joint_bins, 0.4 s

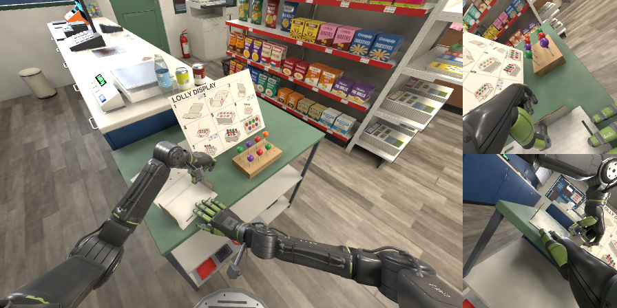R joints 31 30 -81 106 -2 -32 45, 357 63 731, 22 30 -93, 55 75 37, 30, tips 55 104 75, 27 144 97, 4 154 101, -18 145 97, -40 123 85. L joints 30 19 -26 94 36 -76 -8, 527 114 815, -1 1 -100, -80 61 1, 28, tips 16 -17 107, 16 -77 107, 6 -43 75, -10 -40 66, -22 -39 60. Torso joints 411. Base. Camera 99 0 1382, 70 2 -72, 2 -100 0

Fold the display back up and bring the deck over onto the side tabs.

128 128 128 128 128 128 128 41 128 128 128 128 128 128 128 128 128 128 127 129 128 128 128 128 127 128 127 128 129 128 75 128 128 128 128 128 128 128 128 128 128 128 128 128 128 128 128 128 128 128
